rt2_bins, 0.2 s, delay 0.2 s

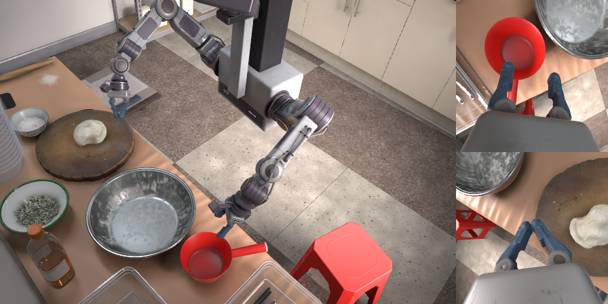R 483 -209 901, 39 48 -79, 73 -68 -6, 0. L 462 374 889, 40 -25 -88, -54 -84 0, 56. Base. Camera 885 848 1897, -45 -50 -74, -78 62 6

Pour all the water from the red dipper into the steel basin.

0 128 128 128 128 128 128 255 128 128 128 128 128 128 57 128 133 131
